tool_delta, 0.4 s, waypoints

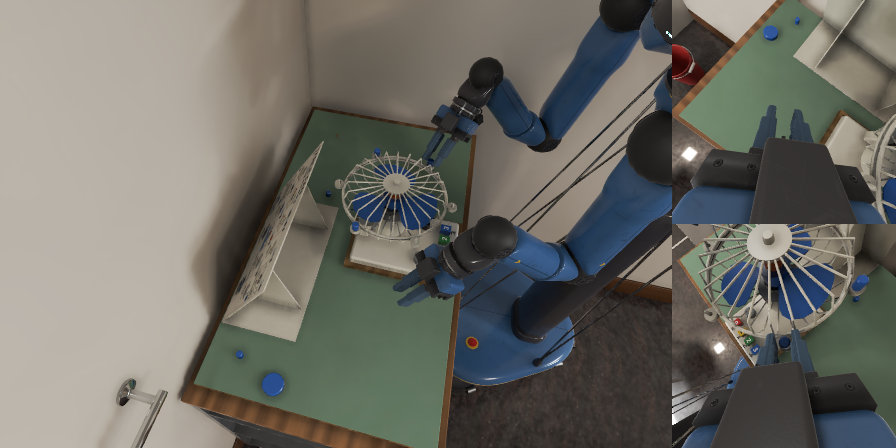R 241 751 715, -47 75 -46, -71 0 71, 22. L 140 781 361, -63 77 -14, -21 0 98, 23. Base. Camera 1806, 0 82 57, 100 0 0

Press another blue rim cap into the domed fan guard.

R506500494500500500508 L500500500 B500500500
